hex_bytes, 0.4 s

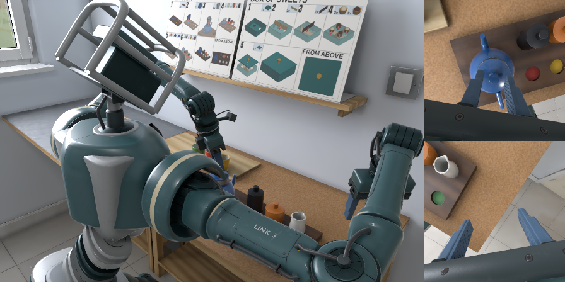R 355 445 621, 0 97 26, 100 -1 1, 72. L 26 478 910, 25 96 7, 29 -1 -96, 33. Base. Camera 631, 0 40 92, 100 -1 0

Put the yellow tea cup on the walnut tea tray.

80080080080080080057B7E86E85D68147EC803ABC800800800
